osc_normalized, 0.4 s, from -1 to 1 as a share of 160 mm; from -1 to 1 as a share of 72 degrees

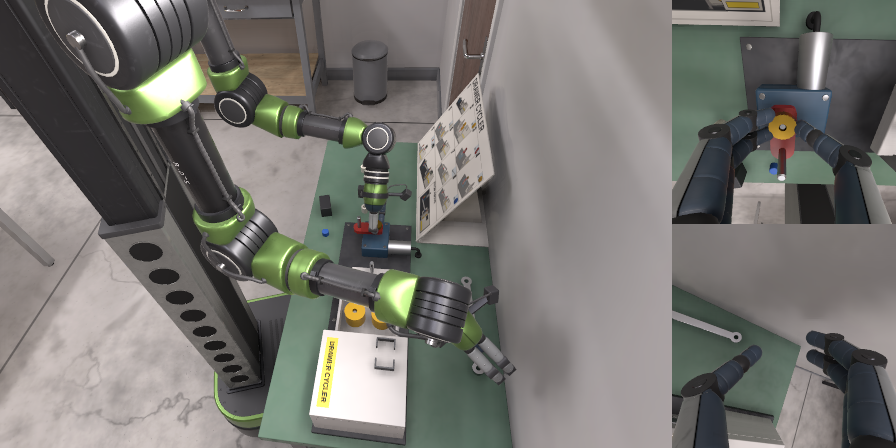R 482 -456 195, 54 -32 -78, 12 -88 45, 48, tips 0 -33 145, 12 32 147, -12 32 147. L 390 -18 78, 1 1 -100, -39 -92 -1, 20, tips 0 19 145, 12 -18 146, -12 -18 146. Base. Camera 224 -687 901, 6 64 -76, 98 -18 -8

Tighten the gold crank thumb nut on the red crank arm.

[0.000, -0.003, -0.001, 0.000, 0.000, 0.000, 0.23, 0.000, 0.000, 0.000, 0.000, 0.000, 0.000, 0.000, 0.000, 0.000, -0.005, 0.005, 0.004, 0.001, 0.000, -0.334, 0.92, 0.000, 0.000, 0.000, 0.000, 0.000, 0.000, 0.000, 0.000, 0.000, 0.000, 0.000, 0.000]
